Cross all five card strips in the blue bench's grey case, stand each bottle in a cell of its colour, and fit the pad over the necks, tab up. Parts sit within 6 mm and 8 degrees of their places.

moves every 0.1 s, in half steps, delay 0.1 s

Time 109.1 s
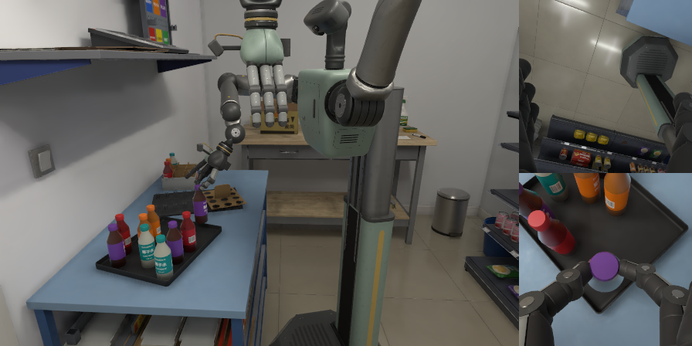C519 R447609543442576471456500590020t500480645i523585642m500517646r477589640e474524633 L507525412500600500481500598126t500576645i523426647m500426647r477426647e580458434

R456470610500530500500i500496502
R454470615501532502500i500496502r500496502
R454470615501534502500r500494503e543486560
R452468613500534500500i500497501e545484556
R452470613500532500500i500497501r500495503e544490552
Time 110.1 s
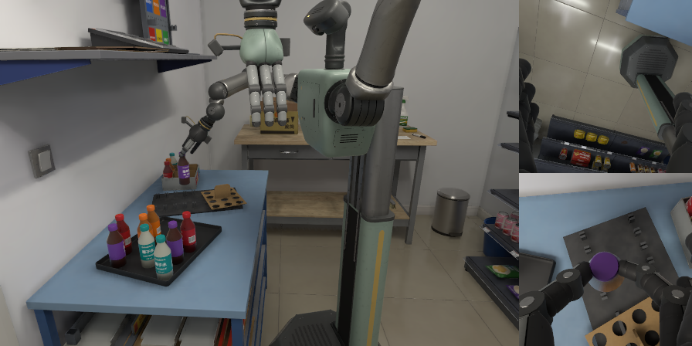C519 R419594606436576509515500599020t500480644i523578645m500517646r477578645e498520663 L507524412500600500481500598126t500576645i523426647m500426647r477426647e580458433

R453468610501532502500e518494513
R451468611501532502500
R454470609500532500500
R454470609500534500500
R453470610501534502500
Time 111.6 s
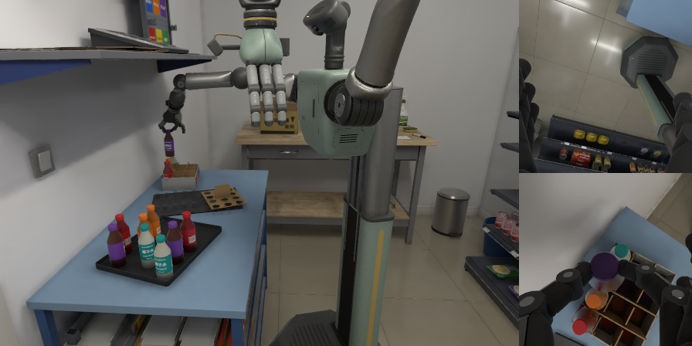C519 R384590686461576552580500560020t500480644i523578645m500517646r477578645e485522651 L507524413500600500481500598126t500576645i523426647m500426647r477426647e580458434

R503554503
R504540499501500502500
R505520496
hold
hold
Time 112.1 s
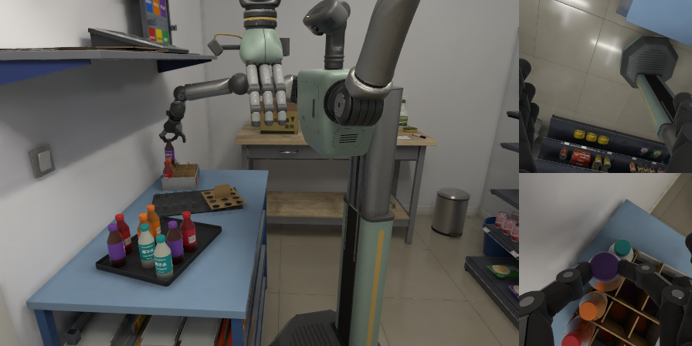C519 R383600686461576552580500560020t500480644i523578645m500517646r477578645e484526650 L507524413500600500481500598126t500576645i523426647m500426647r477426647e580458434

hold
hold
hold
R505492496
hold
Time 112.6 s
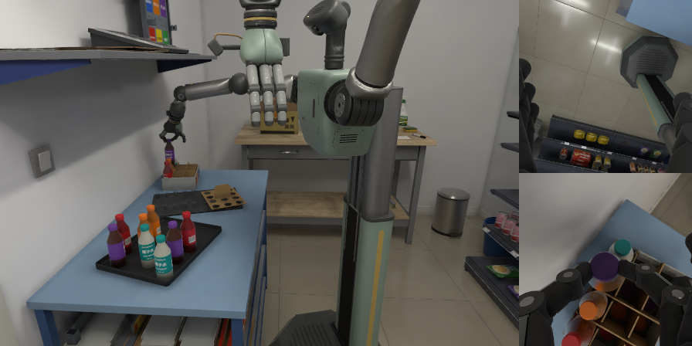C519 R383599686461576552580500560020t500480644i523578645m500517646r477578645e484526650 L507524413500600500481500598126t500576645i523426647m500426647r477426647e580458434

R505494496
hold
hold
R507504499
R510512502
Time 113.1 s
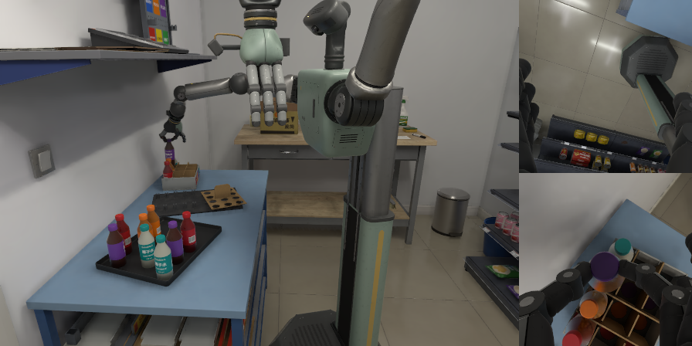C519 R384600686461576552580500560020t500480644i523578645m500517646r477578645e485526650 L507524413500600500481500598126t500576645i523426647m500426647r477426647e580458434

R510522502
R504530499
R502546496
R501558494
R501564494
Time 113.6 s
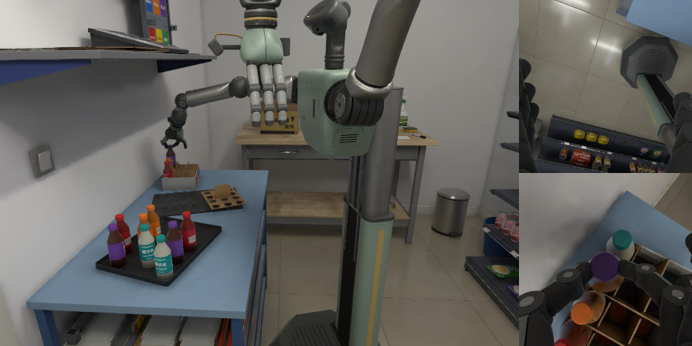C519 R384612686461576552580500560020t500480644i523578645m500517646r477578645e483532649 L507524413500600500481500598126t500576645i523426647m500426647r477426647e580458434

R499560493
R502542496
R505524496
R506508498
hold
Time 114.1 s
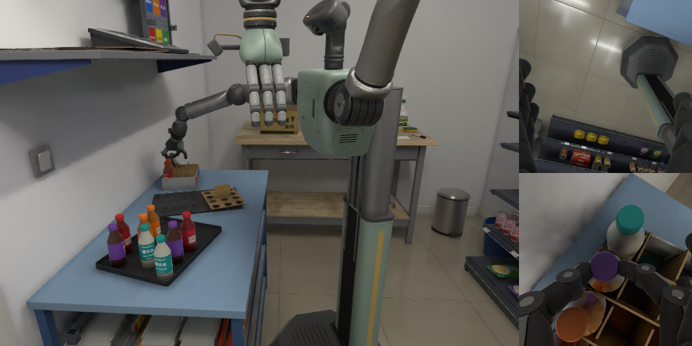C519 R384623685461576552580500560020t500480644i523578645m500517646r477578645e482538646 L507524413500600500481500598126t500576645i523426647m500426647r477426647e580458434

hold
hold
Rt500513495m500481492
R503498500t500504499m500493498
R503498500t500499500m500501500
hold
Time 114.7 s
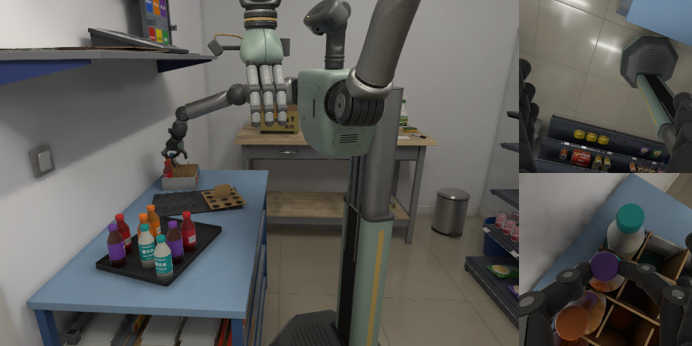C519 R384623685461576552580500560023t500478645i523578645m500519646r477578645e482538646 L507524412500600500481500598126t500576645i523426647m500426647r477426647e580458434

Rt500499500m500501500
R503494500
R503476500t500497500m500503500
R503454497t500493500i500508496m500508500r500508496
R506446488t500488500i500516491m500511500r500514492
R508448475500498500500t500489500i500517490m500511500r500514492
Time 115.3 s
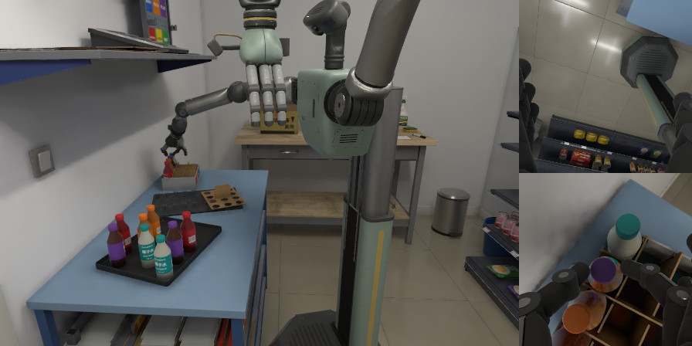C519 R384615684461576552580500560035t500473645i523584642m500525647r477584642e483534648 L507524413500600500481500598126t500576645i523426647m500426647r477426647e580458434

R515466455500490500500t500493500i500516490r500513491
R522484431500480500500i500511492r500510493
R527494409500474500500i500507494r500508494e528482529
R533498388500470500500i500504496e522482524
R537498380500468500500r500504497
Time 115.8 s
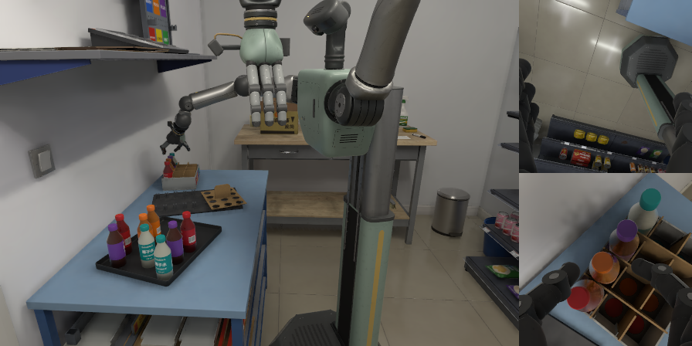C519 R390611663451576544567500574049t500466645i523601631m500532647r477599632e490528657 L507524413500600500481500598126t500576645i523426647m500426647r477426647e580458434

R536498376500468500500r500503497
R534498377500468500500r500503498
R534498380500468500500
R534498377499468498500
R534498380499468498500
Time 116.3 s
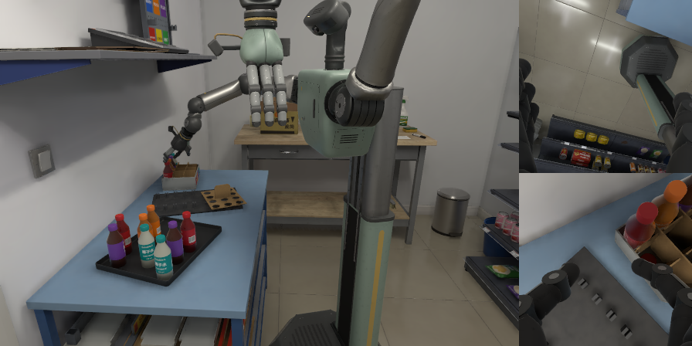C519 R399611629441576527542500591049t500466645i523602629m500532647r477603629e491527658 L507524412500600500481500598126t500576645i523426647m500426647r477426647e580458434

R534498380500468500500e481492479
R534500377500468500500e475492472
R533498381500470500500e472498469
R534500377499468498500e471498464
R534498377497468500500e469496461
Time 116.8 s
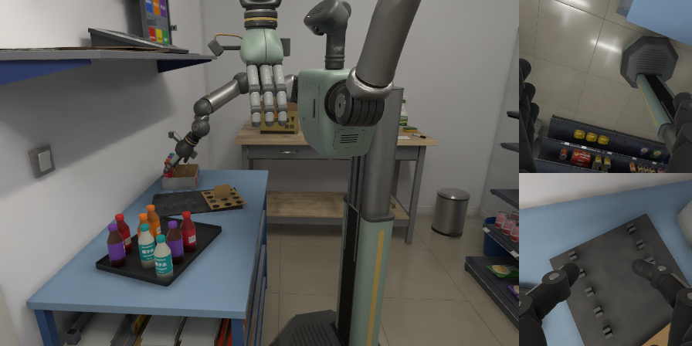C519 R408611595435576509513500599049t500466645i523602629m500532647r477603629e485526651 L507524412500600500481500598126t500576645i523426647m500426647r477426647e580458434

R534498377498468501500
R533498378500468500500
R534500380500468500500
R534500380499468498500
R534500380499468498500e468498438
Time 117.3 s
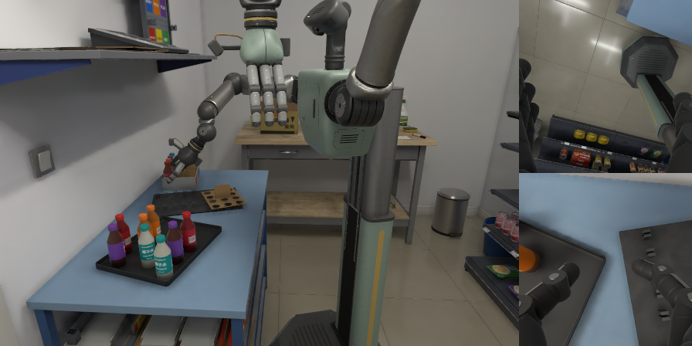C519 R417611560436576489482500598049t500466645i523602629m500532647r477603629e476526637 L507525412500600500481500598126t500576645i523426647m500426647r477426647e580458434

R533498381500468500500
R533498378498468501500
R534498380500468500500
R534498383500470500500
R533498381497470500500
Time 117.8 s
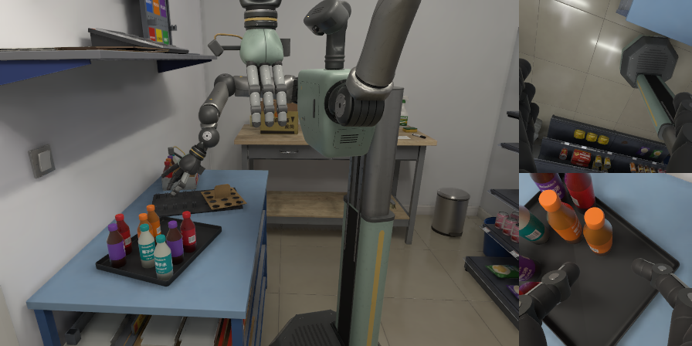C519 R426611526442576471454499589049t500466645i523602629m500532647r477603629e469526617 L507525412500600500481500598126t500576645i523426647m500426647r477426647e580458434

R533500381497468500500
R528498401500468500500e490498436
R525500416500472500500
R522502428497484500500
R519506438499494498500
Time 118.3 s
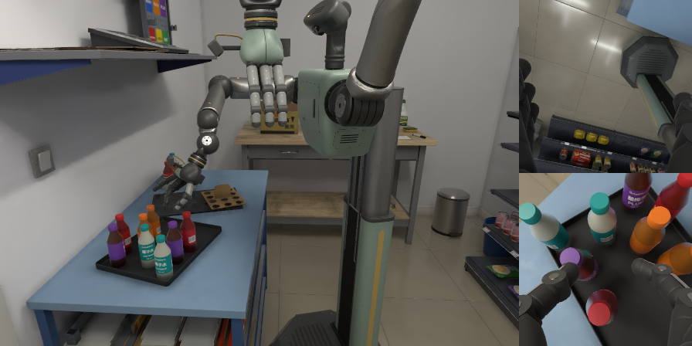C519 R433612498452576457433500575049t500466645i523602629m500532647r477603629e466528600 L507525412500600500481500598126t500576645i523426647m500426647r477426647e580458434

R514506453
R510506471
R507502487
R504498499498500501500
hold
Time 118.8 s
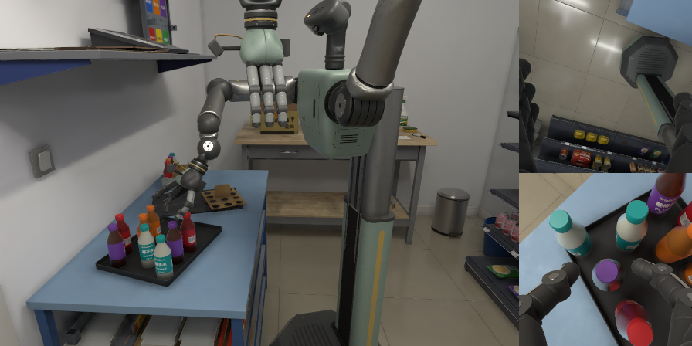C519 R436614490452576456433500574049t500466645i523602629m500532647r477603629e466529592 L507525412500600500481500598126t500576645i523426647m500426647r477426647e580458434

R501498504
hold
hold
R501500504
hold
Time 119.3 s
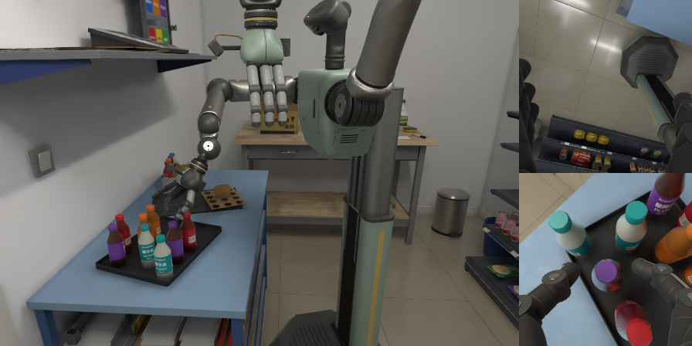C519 R435614490452576456433500574049t500466645i523602629m500532647r477603629e466529592 L507525412500600500481500598126t500576645i523426647m500426647r477426647e580458434

hold
hold
R503514503t500504500m500497500
R503528500t500505500m500495500
R503534500
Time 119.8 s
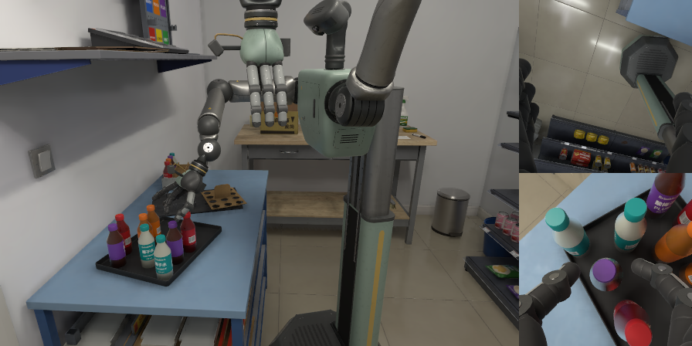C519 R436617490452576456433500574045t500468645i523602629m500531647r477603629e466531592 L507525412500600500481500598126t500576645i523426647m500426647r477426647e580458434

R503532500t500505500m500495500
R503524503500500500500t500505500m500495500
R503514503t500505500m500495500
R503506503t500505500m500495500
Rt500505500m500495500
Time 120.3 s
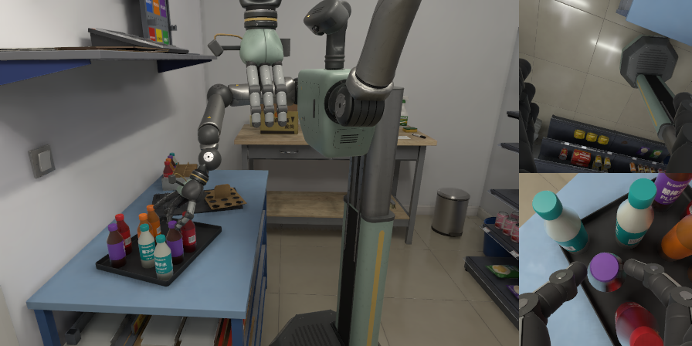C519 R436623490452576456433500574032t500474645i523602629m500524647r477603629e466535591 L507525412500600500481500598126t500576645i523426647m500426647r477426647e580458434

Rt500505500m500495500
Rt500505500m500495500
R500498503t500505500m500495500
Rt500501500m500499500
Rt500506498i500499501m500489496r500499501
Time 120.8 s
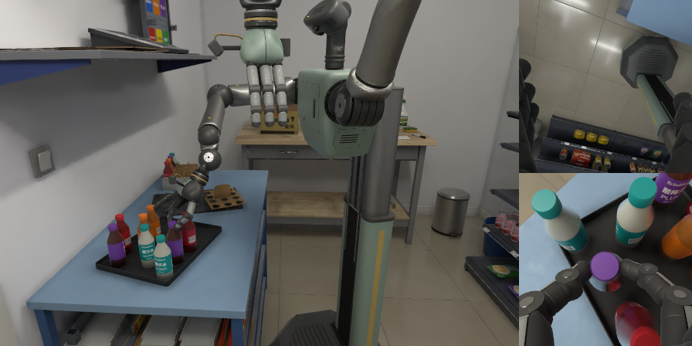C519 R436623490452576456433500574023t500479645i523602629m500520647r477603629e466535591 L507525412500600500481500598126t500576645i523426647m500426647r477426647e580458434

Rt500513495i500497503m500480492r500496504
R501498502t500517493i500494505m500474488r500492506
Ri500494505m500476489r500492506
Rt500518493i500494505m500475489r500494505
Rt500517493i500494505r500493505
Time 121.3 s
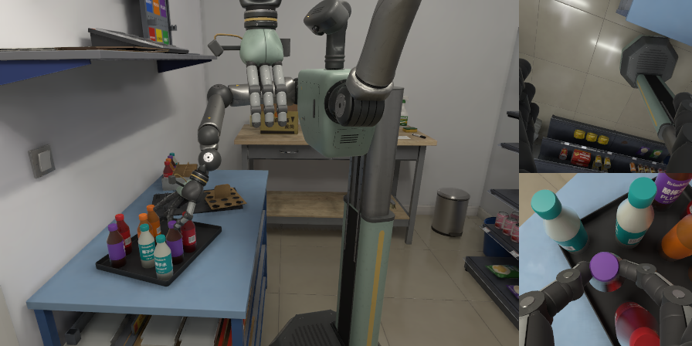C519 R436623490452576456433500574020t500480645i523596634m500518646r477595636e466535591 L507525412500600500481500598126t500576645i523426647m500426647r477426647e580458434

R503494503i500493505r500493504
R503486503i500493504r500494504
R501464502i500493504r500493504
R501440502i500493504r500493504
R503406503i500493504r500494503
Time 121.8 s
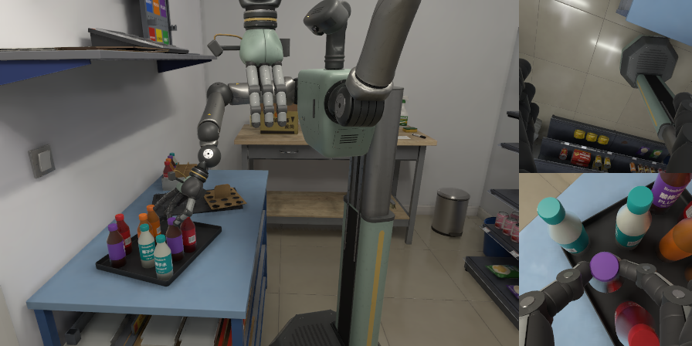C519 R435617490452576456433501574020t500480645i523587640m500518646r477585642e466531592 L507525412500600500481500598126t500576645i523426647m500426647r477426647e580458434

R504380505i500493504r500496502
R504372505i500494503r500496502
R501378507
R499410524503504500500
R495442545501508502500
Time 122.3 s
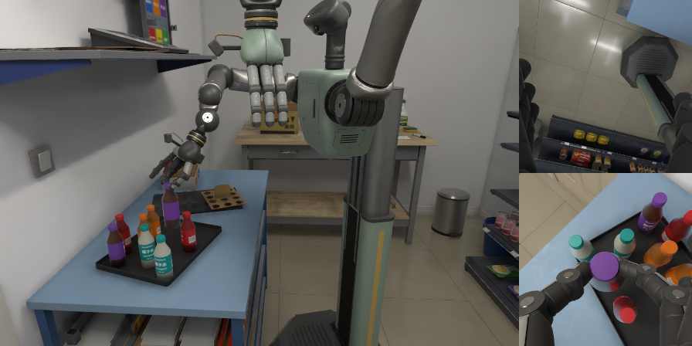C519 R435587492452576457433500575020t500480645i523579645m500518646r477579645e468514596 L507525412500600500481500598126t500576645i523426647m500426647r477426647e580458434

R487468580500516500500
R481486610500522500500
R478496626500526500500
R479498630500526500500
R479496630500526500500e522500588
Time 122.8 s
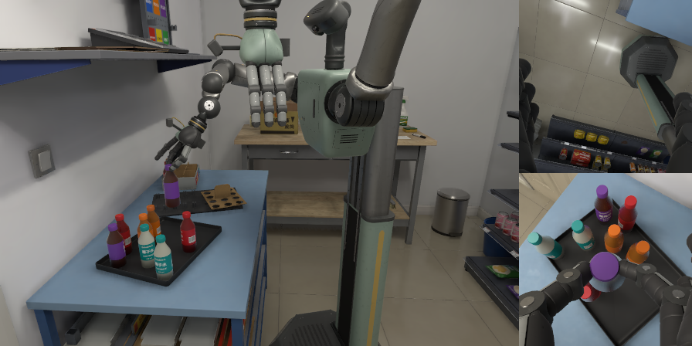C519 R430583521444576467450500587020t500480645i523579645m500518646r477579645e471511617 L507524412500600500481500598126t500576645i523426647m500426647r477426647e580458434

R479496630501526502500e529498590
R479498630501526502500e534500586
R477498634500526500500e539506587
R477496634500526500500e541510580
R479498633500526500500e543512573
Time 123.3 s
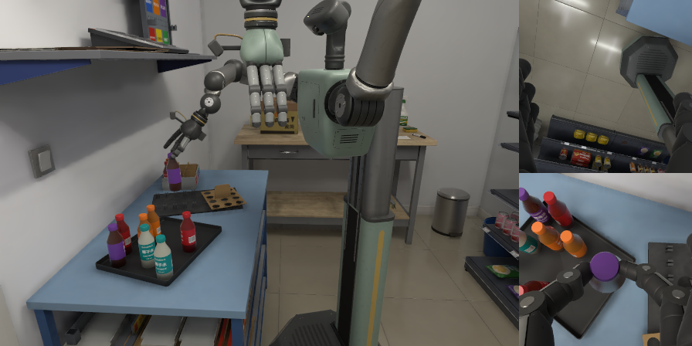C519 R423583557438576482473500596020t500480645i523579645m500518646r477579645e481512641 L507525412500600500481500598126t500576645i523426647m500426647r477426647e580458434

R479498633500526500500e548516572
R479498633501528502500e550516568
R479496627501526502500e549514558
R479496630500526500500
R479496627500526500500
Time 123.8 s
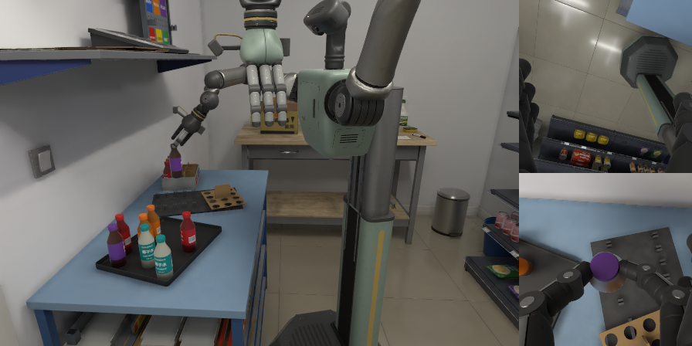C519 R416583594435576498497500600020t500480644i523579645m500518646r477579645e496517661 L507525412500600500481500598126t500576645i523426647m500426647r477426647e580458434

R478496628502526499500
R478496631502528499500
R479498627501526502500
R478496626501526502500e534508524
R479496627501526502500e531504519
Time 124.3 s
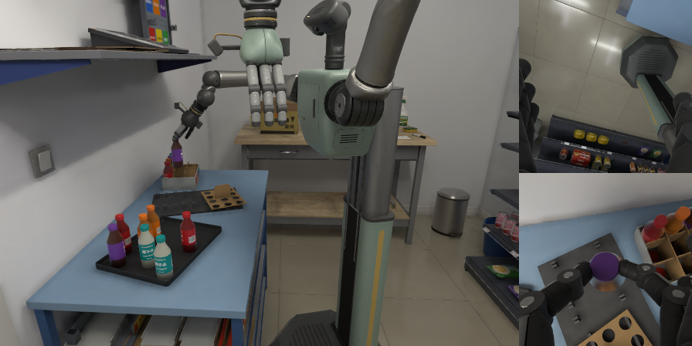C519 R409583631437576515522500597020t500480644i523579645m500518646r477579645e508522670 L507524413500600500481500598126t500576645i523426647m500426647r477426647e580458434

R478494628501526502500
R478496626500526500500
R478496628500528500500
R480496622501526502500
R481496613501524502500
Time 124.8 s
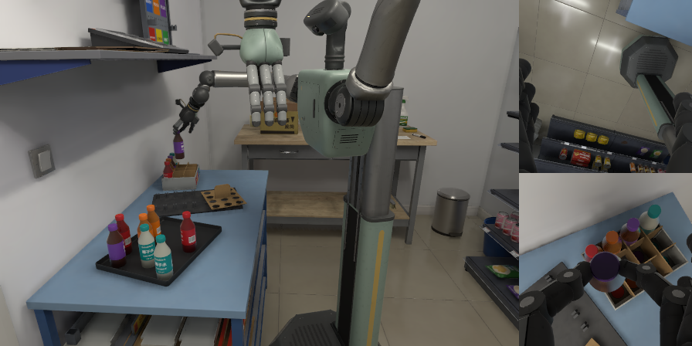C519 R402583667443576530546500589020t500480644i523579645m500518646r477579645e512524673 L507524413500600500481500598126t500576645i523426647m500426647r477426647e580458434

R483498596501520502500
R488508574501518502500
R490520552501514502500e484496490
R495542529
R500558513
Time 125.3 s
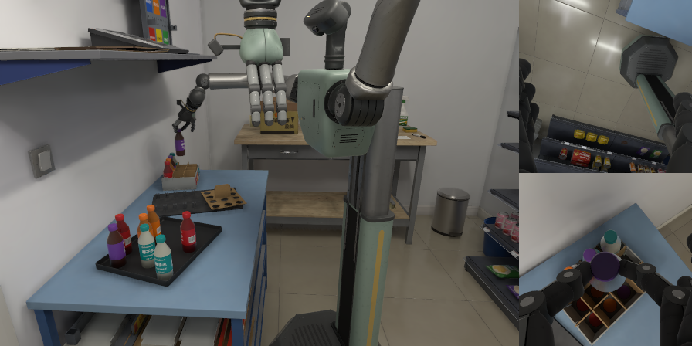C519 R398589687447576538558500581020t500480644i523579645m500518646r477579645e509524672 L507524413500600500481500598126t500576645i523426647m500426647r477426647e580458434

R504558505
R503542500
R503520497
hold
hold
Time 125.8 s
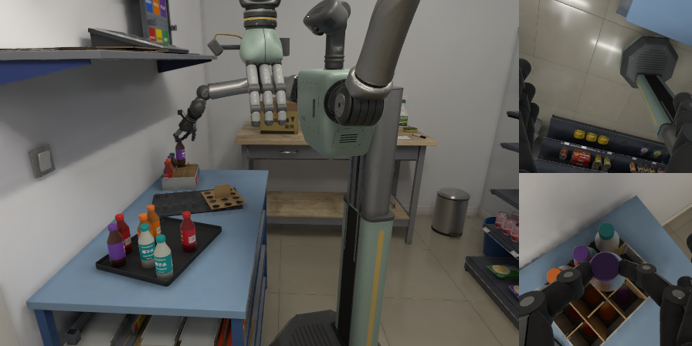C519 R398600688447576538558499581020t500480644i523579645m500518646r477579645e508527672 L507524413500600500481500598126t500576645i523426647m500426647r477426647e580458434

hold
hold
R503496497
R503496495
hold
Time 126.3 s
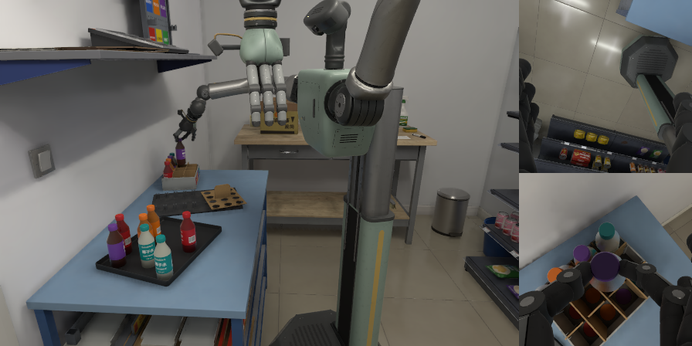C519 R398600687447576538558499582020t500480644i523579645m500518646r477579645e508527672 L507524413500600500481500598126t500576645i523426647m500426647r477426647e580458434

R503494495
hold
R503494497
hold
R504500499
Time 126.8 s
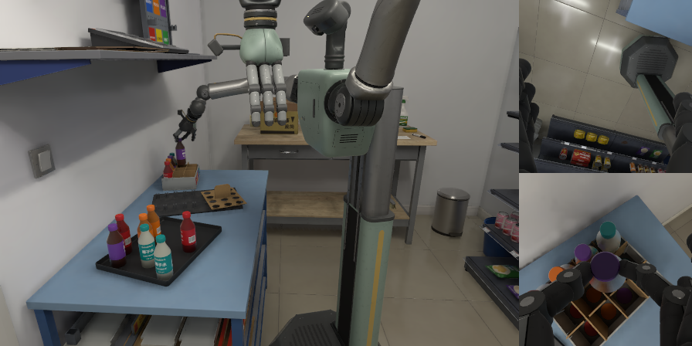C519 R398600687447576538558499582020t500480644i523579645m500518646r477579645e508527672 L507524413500600500481500598126t500576645i523426647m500426647r477426647e580458434

R504510499
R504520499
R503526497
R503538497
R503554497
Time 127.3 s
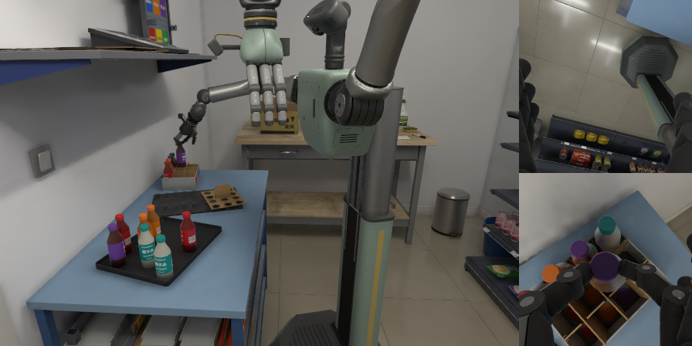C519 R398607687447576538558499581020t500480644i523579645m500518646r477579645e507529671 L507524413500600500481500598126t500576645i523426647m500426647r477426647e580458434

R503562497
R503564497
R503552497
R503532497
R504514499
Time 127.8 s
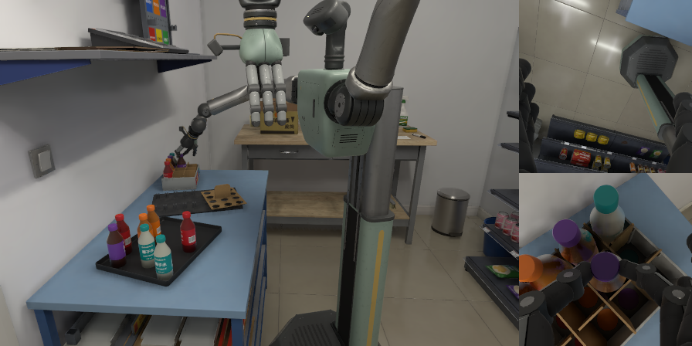C519 R398623687447576538558499582020t500480644i523579645m500518646r477579645e504534669 L507524413500600500481500598126t500576645i523426647m500426647r477426647e580458434

R505502496
hold
hold
hold
Rt500509497m500487495
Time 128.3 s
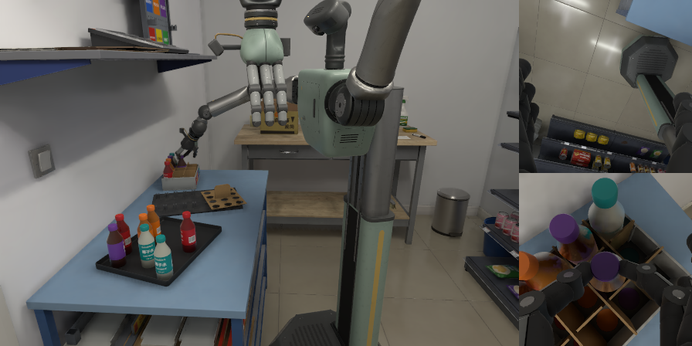C519 R398623687447576538558499582020t500480644i523579645m500518646r477579645e504534669 L507524413500600500481500598126t500576645i523426647m500426647r477426647e580458434

R502498499t500499500m500499500
Rm500501500
R503498500t500499500
Rt500499500
R503494500t500499500m500501500
R503474500t500495500i500502499m500505500r500502499
R502454499t500490500i500512493m500510500r500512493
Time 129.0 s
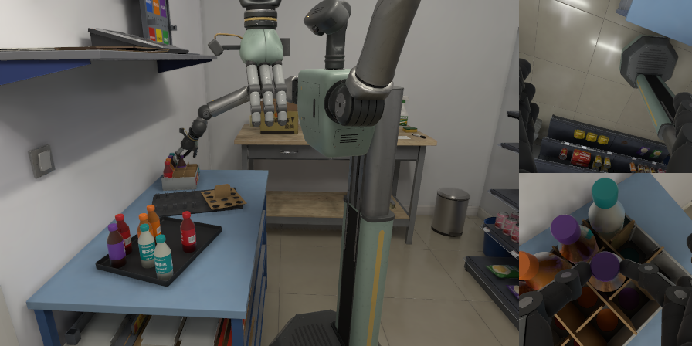C519 R398623687447576538558499582025t500478645i523579645m500520647r477579645e505533669 L507524413500600500481500598126t500576645i523426647m500426647r477426647e580458434

R503444487t500487500i500516491m500511500r500514492
R505448471500498500500t500490500i500516490r500515491
R506466444500490500500t500495500i500513490m500505500r500513491e501482502
R506486418500484500500t500498500i500509493r500510492
R509496393500478500500
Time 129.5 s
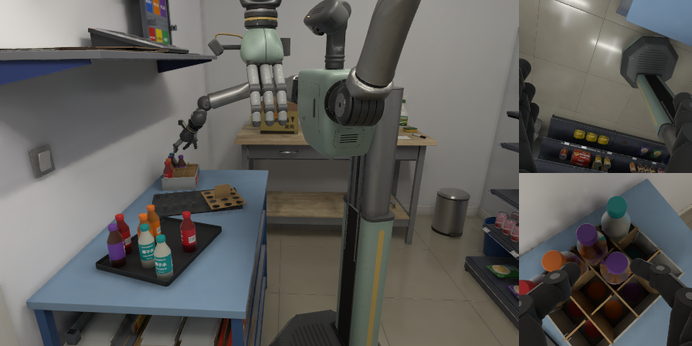C519 R399612678445576535554500584048t500466645i523597633m500532647r477597634e507529671 L507524413500600500481500598126t500576645i523426647m500426647r477426647e580458434

R512498378500476500500i500504497
R511498370500476500500r500504496
R511498370500476500500r500504496
R509498372500476500500
R509498372500476500500e463494473
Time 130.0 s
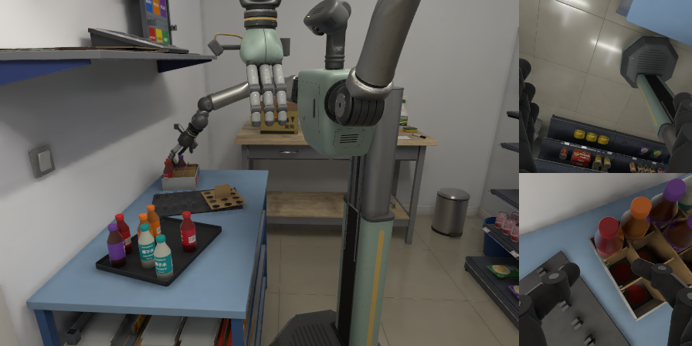C519 R401612644439576523534499594049t500466645i523602629m500532647r477599632e502529668 L507524413500600500481500598126t500576645i523426647m500426647r477426647e580458434

R509498372497476500500e458490470
R510498369497476500500
R511498373500476500500
R509498372500476500500
R510498376500476500500
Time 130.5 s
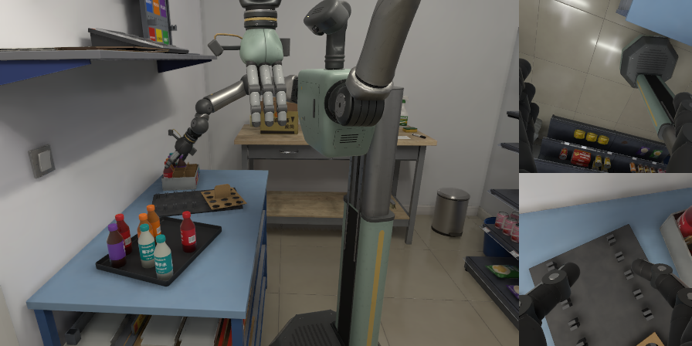C519 R403612608435576508512500599049t500466645i523602629m500532647r477599632e491528658 L507524412500600500481500598126t500576645i523426647m500426647r477426647e580458434

R509498372500474500500e448492442
R509498374500476500500
R509496374498478501500
R511498370497476500500
R511498373499476498500
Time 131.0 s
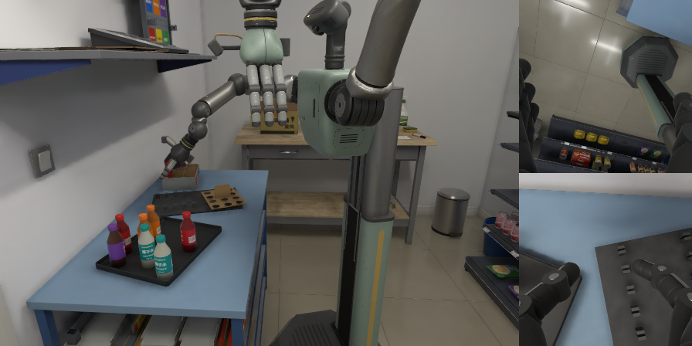C519 R405612572435576493489500599049t500466645i523602629m500532647r477599632e478527640 L507524412500600500481500598126t500576645i523426647m500426647r477426647e580458434

R509498374500476500500
R509500374500476500500
R509500384500474500500
R508498398498476501500e481502438
R508502414498486501500e484502436
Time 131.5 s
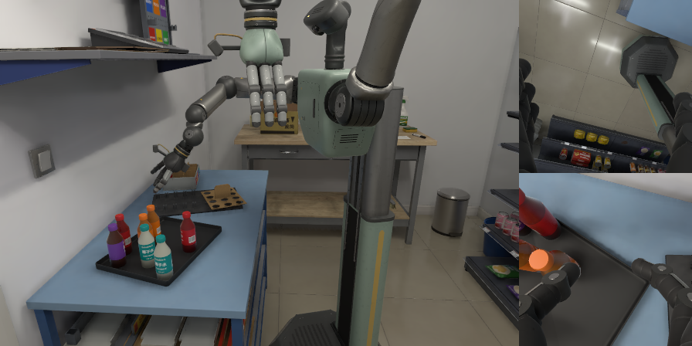C519 R407612538439576478466500594049t500466645i523602629m500532647r477599632e469528620 L507525412500600500481500598126t500576645i523426647m500426647r477426647e580458434

R507506430
R507508451
R503506469
R503502487
hold
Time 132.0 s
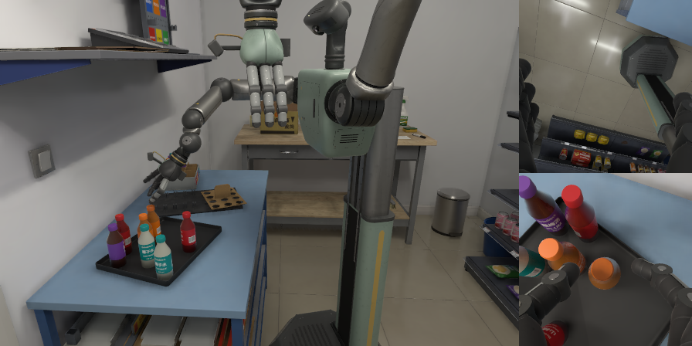C519 R409614522440576476463500593049t500466645i523602629m500532647r477599632e467530609 L507525412500600500481500598126t500576645i523426647m500426647r477426647e580458433

R503498503
hold
hold
hold
R501498504
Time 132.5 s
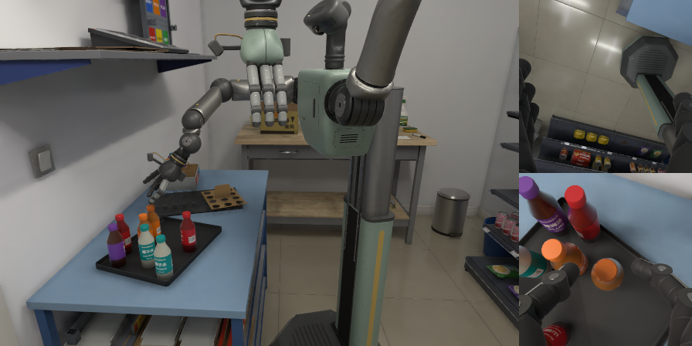C519 R409614522439576476463500593049t500466645i523602629m500532647r477599632e467530609 L507525412500600500481500598126t500576645i523426647m500426647r477426647e580458433

R501498507
hold
hold
hold
hold
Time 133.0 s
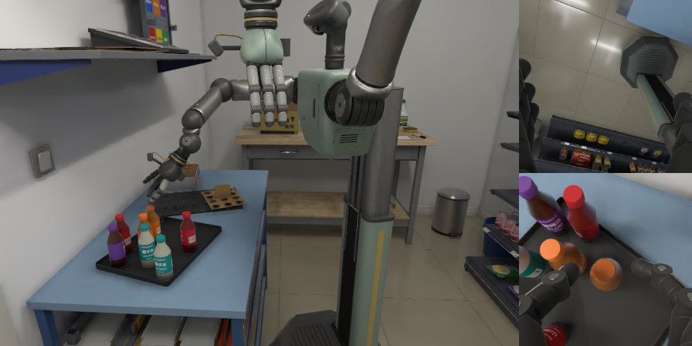C519 R408614523439576476463500593049t500466645i523602629m500532647r477599632e467530609 L507525412500600500481500598126t500576645i523426647m500426647r477426647e580458433

R503514500499498498500t500503500m500496500r500503497
R502530499t500505500m500495500
R500536500m500495500
R500532500t500505500m500495500
R501524502500500500500t500505500m500495500r500504496
